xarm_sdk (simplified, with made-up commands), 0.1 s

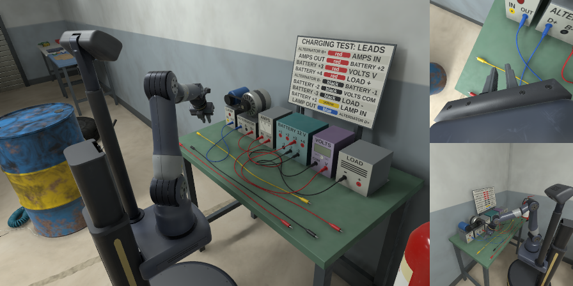R 452 348 119, 38 32 -87, 67 -75 2, 19. Base. Camera -215 -815 723, 45 75 -48, 82 -56 -10
arm.set_servo_cartesian([451.7, 348.3, 119.3, 179.0, -29.7, 42.2])
arm.set_gripper_position(144)
base.move(0.0, 0.0, 0.0)

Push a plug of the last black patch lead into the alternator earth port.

arm.set_servo_cartesian([417.0, 342.6, 118.7, 178.9, -29.7, 51.3])
base.move(0.1, 0.0, 0.0)
